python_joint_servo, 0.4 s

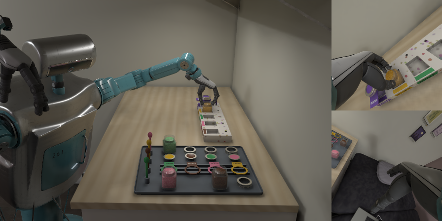R joints 170 59 -78 100 105 -115 45, 444 -314 360, 0 0 -100, 100 0 0, 96, tips 15 -12 123, 21 106 124, 4 106 125. L joints 146 102 -99 98 70 -80 26, 489 631 75, 0 0 -100, -85 -53 0, 34, tips 15 -23 124, 24 -72 125, 6 -72 125. Torso joints 53. Base. Camera 984 -692 566, -45 82 -36, 88 48 0
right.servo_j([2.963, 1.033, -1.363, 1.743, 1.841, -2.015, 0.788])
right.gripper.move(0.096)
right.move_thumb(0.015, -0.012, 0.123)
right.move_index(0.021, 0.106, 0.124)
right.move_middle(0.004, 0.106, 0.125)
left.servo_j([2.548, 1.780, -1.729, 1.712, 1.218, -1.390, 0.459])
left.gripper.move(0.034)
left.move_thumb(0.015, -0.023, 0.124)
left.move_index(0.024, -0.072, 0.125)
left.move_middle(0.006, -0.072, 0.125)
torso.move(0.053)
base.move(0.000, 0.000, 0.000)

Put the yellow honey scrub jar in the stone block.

left.servo_j([2.547, 1.782, -1.728, 1.713, 1.217, -1.389, 0.459])
left.gripper.move(0.035)
left.move_thumb(0.015, -0.022, 0.124)
left.move_index(0.025, -0.073, 0.125)
left.move_middle(0.006, -0.073, 0.125)
